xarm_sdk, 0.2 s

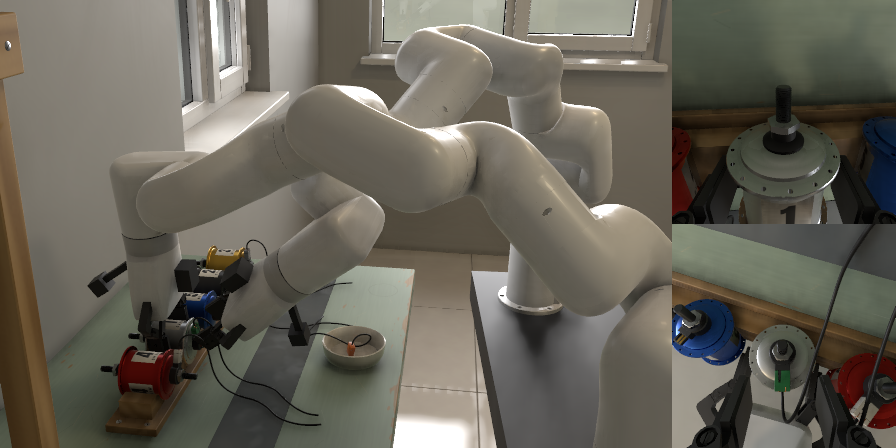R 583 63 97, 73 -27 -63, 6 94 -34, 51. L 663 41 64, -6 -10 -99, -6 -99 11, 72. Camera 325 1008 611, 8 -93 -35, -100 -9 0
right.set_servo_cartesian([582.9, 63.2, 97.2, -151.5, 44.3, -162.7])
right.set_gripper_position(484)
left.set_servo_cartesian([662.7, 40.9, 64.2, 173.9, 2.9, -3.8])
left.set_gripper_position(690)

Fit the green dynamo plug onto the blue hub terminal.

right.set_servo_cartesian([595.8, 56.7, 86.8, -151.5, 44.2, -162.7])
left.set_servo_cartesian([663.0, 41.2, 64.1, 174.0, 2.9, -3.7])
left.set_gripper_position(345)
